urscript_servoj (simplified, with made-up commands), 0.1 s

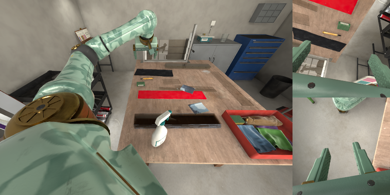R joints 103 35 -91 84 163 -136 -55, 459 -201 370, -32 0 -95, 35 93 -12, 41. L joints 98 72 -73 93 105 -125 -68, 497 545 437, 30 42 -85, -81 58 0, 106. Torso joints 397. Base. Head 50 42. Camera 101 64 660, 48 57 -67, 77 -64 0
right: servoj([1.8042, 0.6179, -1.5824, 1.4742, 2.8378, -2.3814, -0.9523])
right: rq_move(160)
left: servoj([1.7105, 1.2509, -1.2693, 1.6195, 1.8390, -2.1848, -1.1950])
left: rq_move(10)
set_torso([0.397])
set_base([0.000, 0.000, 0.0000])
set_head([0.8723, 0.7336])

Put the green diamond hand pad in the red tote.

right: servoj([1.8043, 0.6173, -1.5829, 1.4732, 2.8382, -2.3820, -0.9524])
left: servoj([1.6392, 1.2614, -1.2407, 1.5563, 1.6077, -1.9949, -1.3636])
